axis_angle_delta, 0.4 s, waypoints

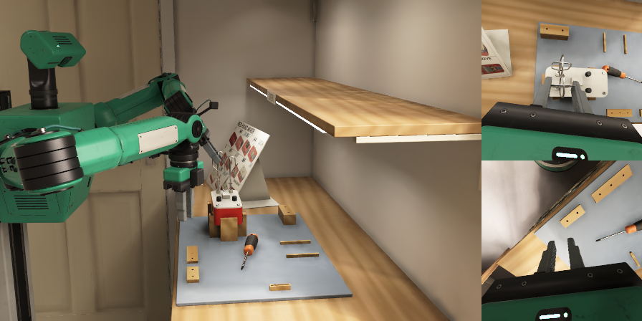R 468 -279 185, 0 1 -100, 42 91 1, 21. L 528 163 226, 57 -4 -82, -3 -100 2, 35. Base. Camera 595 -1499 577, 0 98 -21, 100 -1 -1

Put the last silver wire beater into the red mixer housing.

right position: 0.0 0.0 0.0
left position: 0.0 0.0 -0.6; rotation: 0.94 0.34 0.04 0.9; gripper: 2.5
base: 0.0 0.0 0.0
